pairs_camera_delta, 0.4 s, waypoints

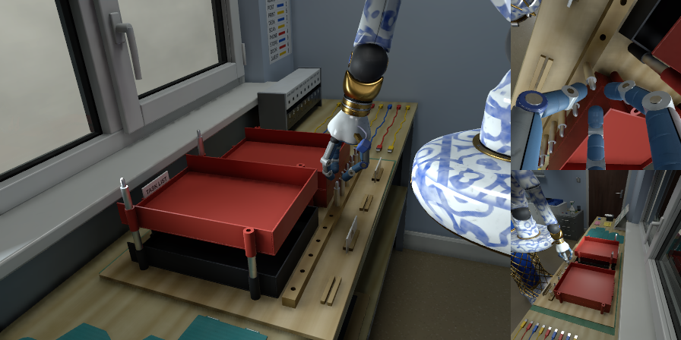R 185 5 911, -13 85 51, -90 -32 30, 23, tips 0 -19 147, 17 9 146, -17 9 147. Base. Camera 519, -8 -90 -42

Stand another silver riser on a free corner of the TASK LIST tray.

position x=+3 y=+43 z=+18 rotation rx=-0.1 ry=-0.1 rz=+0.3 grip=-1 thumb thumb_x=+0 thumb_y=+0 thumb_z=+0 index index_x=+0 index_y=+0 index_z=+0 middle middle_x=+0 middle_y=+1 middle_z=+0 | base forward=+0 left=+0 turn_left=+0.0
